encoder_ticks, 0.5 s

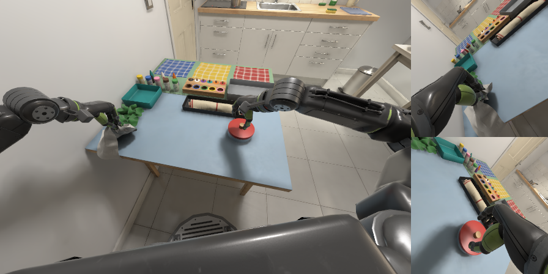R joints 80 64 -78 126 57 -68 53, 462 -202 124, 6 3 -100, 97 24 6, 60, tips 15 9 125, 21 84 126, 4 84 126, -13 85 122, -28 87 109. L joints 68 71 -64 113 73 -58 19, 495 278 128, 7 -3 -100, -91 41 -8, 0, tips 14 -41 125, 22 -52 126, 5 -51 125, -13 -47 122, -28 -49 110. Torso joints 336. Base. Camera 96 -10 517, 60 -9 -79, -14 -99 0
2954,2774,1160,3481,2697,1280,2648,60,15,9,125,21,84,126,4,84,126,-13,85,122,-28,87,109,2826,2852,1320,3330,2882,1388,2262,0,14,-41,125,22,-52,126,5,-51,125,-13,-47,122,-28,-49,110,336,0,0,2048

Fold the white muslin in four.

2940,2780,1166,3502,2673,1333,2631,60,15,9,125,21,84,125,4,85,125,-13,85,122,-28,87,109,2868,2824,1358,3379,2870,1353,2327,0,21,-83,99,18,-26,113,5,-39,119,-12,-47,122,-28,-50,110,336,0,0,2048
